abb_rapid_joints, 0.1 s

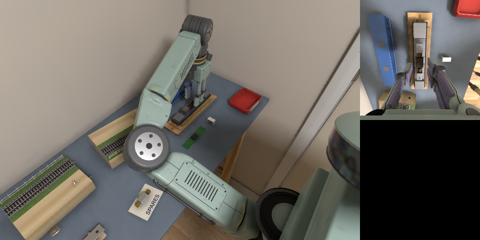R joints -21 115 71 91 63 106 12, 637 -246 81, 0 0 -100, -100 0 0, 36. Torso joints 450. Base. Camera 298 276 636, 41 -54 -74, -79 -61 1
MoveAbsJ [-20.7,115.0,71.3,91.2,63.4,106.4,11.6], vmax, fine, tool0;
g_MoveTo 35.5;
Set_torso [450.0];
Set_base [0.0,0.0,0.0];

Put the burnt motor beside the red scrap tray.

MoveAbsJ [-20.8,114.7,71.5,91.7,63.6,106.0,11.4], vmax, fine, tool0;
Set_base [0.0,0.2,0.0];
